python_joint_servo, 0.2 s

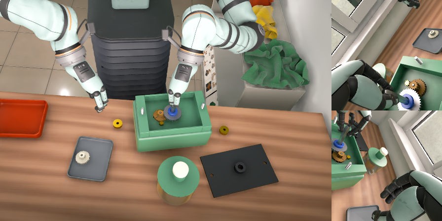R joints 104 66 -86 109 -116 59 -155, 541 -112 194, 0 0 -100, 84 54 0, 24, tips 13 21 104, 18 58 105, 3 58 105. L joints 61 34 -29 110 83 -118 74, 533 86 164, 0 0 -100, -92 39 0, 0, tips 13 -30 105, 13 -49 105, 5 -37 60. Torso joints 218. Base. Camera 957 -41 791, -53 13 -84, 12 99 8
right.servo_j([1.807, 1.147, -1.497, 1.900, -2.032, 1.036, -2.706])
right.gripper.move(0.024)
right.move_thumb(0.013, 0.021, 0.104)
right.move_index(0.018, 0.058, 0.105)
right.move_middle(0.003, 0.058, 0.105)
left.servo_j([1.063, 0.598, -0.500, 1.918, 1.456, -2.061, 1.291])
left.gripper.move(0.000)
left.move_thumb(0.013, -0.030, 0.105)
left.move_index(0.013, -0.049, 0.105)
left.move_middle(0.005, -0.037, 0.060)
torso.move(0.218)
base.move(0.000, 0.000, 0.000)

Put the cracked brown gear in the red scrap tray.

right.servo_j([1.808, 1.148, -1.497, 1.901, -2.033, 1.036, -2.706])
right.move_middle(0.004, 0.058, 0.106)
left.servo_j([1.068, 0.600, -0.500, 1.919, 1.462, -2.065, 1.296])
left.move_thumb(0.014, -0.043, 0.100)
left.move_index(0.015, -0.036, 0.101)
left.move_middle(0.005, -0.037, 0.058)
